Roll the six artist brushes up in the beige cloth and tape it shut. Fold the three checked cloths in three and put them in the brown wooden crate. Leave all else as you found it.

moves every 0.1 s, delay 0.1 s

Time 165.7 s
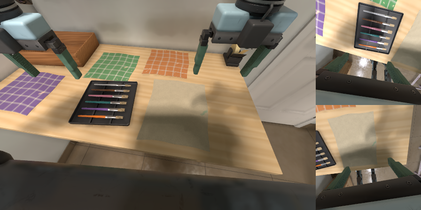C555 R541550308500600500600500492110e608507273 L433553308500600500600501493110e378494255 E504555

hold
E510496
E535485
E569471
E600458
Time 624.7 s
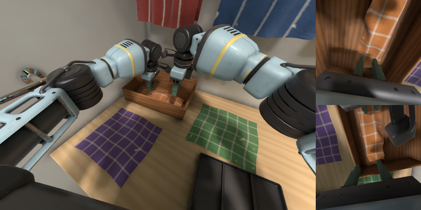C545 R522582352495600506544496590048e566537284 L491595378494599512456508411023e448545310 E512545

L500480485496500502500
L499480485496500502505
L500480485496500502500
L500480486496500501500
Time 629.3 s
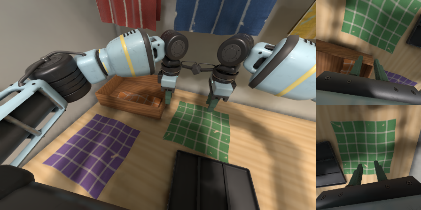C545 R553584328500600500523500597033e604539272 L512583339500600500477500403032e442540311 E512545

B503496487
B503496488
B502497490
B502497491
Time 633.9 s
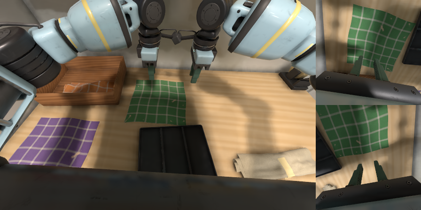C555 R537581337500600500508500600033e596536289 L495580342500600500492500400032e429537303 E503555

R489516504 L489516503
R486520504500501500500 L486520504500501500500
R487519504 L487518504
R487519504 L487518504
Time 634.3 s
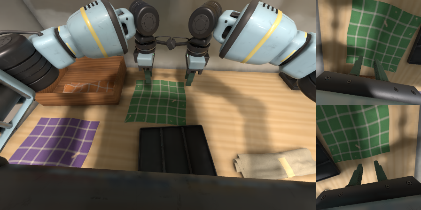C555 R532588339500600500509500600033e591540291 L490587343500600500492500400032e425541302 E503555

R487519504 L487518504
R487519505 L487520504500501500500
R488519505500501500500 L487519504
R491518503 L491518503
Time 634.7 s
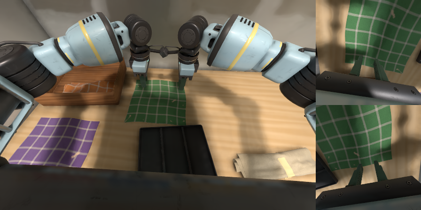C555 R526596341500600500509500600033e586544293 L484595345500600500490500400032e421546301 E503555

R494517502 L494517502
R496518502 L496517502
R496517502e496505501 L496517502e497505498
R498514501 L498513501
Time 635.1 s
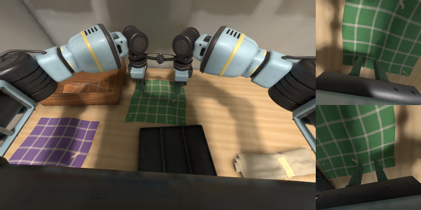C555 R524604342500600499510500600033e583548294 L482603346500600500490500400032e419549301 E503555

R499509500 L499509500
R500508500 L500508500
R500507500 L500508500
R500505500 L500505500
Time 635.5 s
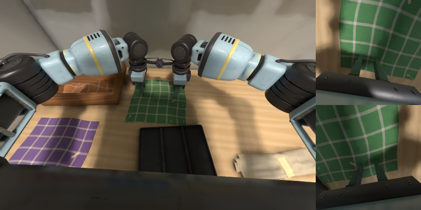C555 R524608342500600500510500600033e583549294 L482607346500600500491500400032e419551301 E503555

hold
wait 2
R500501500 L500501500
R500503500 L500503500
R500504500 L500504500
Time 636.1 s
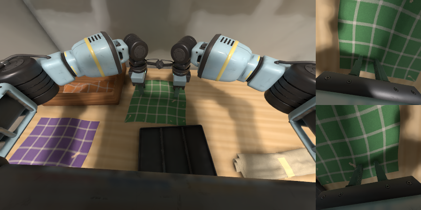C555 R524609342500600500510500600033e583550294 L482607346500600500490500400032e419551301 E503555

R500503500 L500504500
R499503500
R499504500500500500497 L500504500
R500504500500500500496
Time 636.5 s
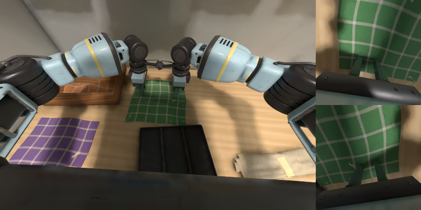C555 R524609342500600500510500600033e583550294 L482608346500600500491500400032e419551301 E503555

R500504500500500500495 L500504500500500500494
hold
L500505500499500500500
L500504500
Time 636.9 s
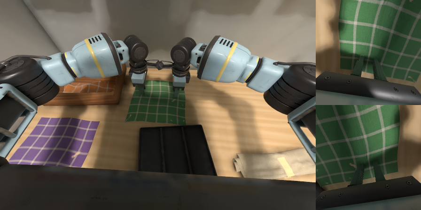C555 R523609342500600500510500600027e583550294 L482608346500600501491501400027e419551301 E503555

R500503500500500500495 L500504500499500500496
hold
R501504501500500500496 L500504499500500500495
hold
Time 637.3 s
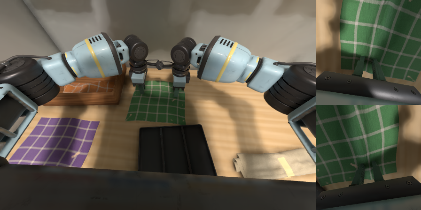C555 R523609342500600500509500600019e583550294 L482608346500600500491500400019e419551301 E503555

R501503501499500500495 L499504500499500500496
hold
R500504500500500500495 L500505500499500500495
hold
